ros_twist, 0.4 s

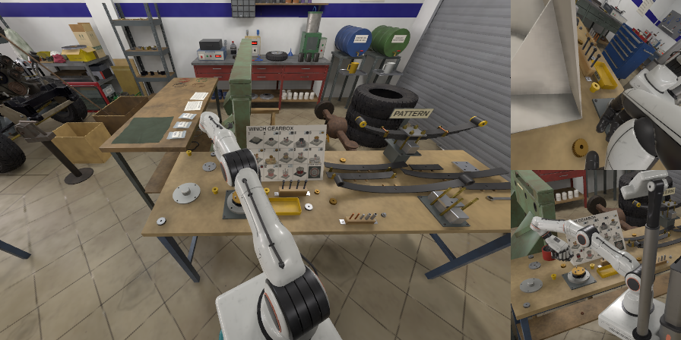R 687 -66 52, 0 1 -100, -94 -34 -1, 22, tips 24 36 154, 24 97 157, 9 62 105, -14 57 94, -31 55 84. Base. Camera 18 121 720, 66 -31 -69, -42 -91 0

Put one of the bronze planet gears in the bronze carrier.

twist: {linear: {x: 0.003, y: -0.014, z: -0.087}, angular: {x: 0.00, y: 0.00, z: 0.00}}
gripper: {position: 0.022}
thumb: {thumb_x: 0.000, thumb_y: 0.000, thumb_z: 0.000}
index: {index_x: 0.000, index_y: 0.000, index_z: 0.000}
middle: {middle_x: 0.000, middle_y: 0.000, middle_z: 0.000}
ring: {ring_x: 0.000, ring_y: 0.000, ring_z: 0.000}
little: {little_x: 0.000, little_y: 0.000, little_z: 0.000}
cmd_vel: {linear: {x: 0.000, y: 0.000}, angular: {z: 0.000}}
